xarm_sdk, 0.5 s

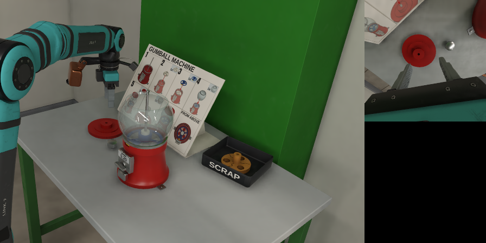R 567 499 139, 0 -1 -100, -20 -98 1, 65. Camera 101 -700 776, 48 73 -48, 86 -50 9
arm.set_servo_cartesian([566.9, 499.2, 139.0, 179.6, -0.1, -11.5])
arm.set_gripper_position(505)

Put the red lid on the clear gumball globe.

arm.set_servo_cartesian([566.0, 524.9, 56.4, 179.9, 0.0, -11.3])
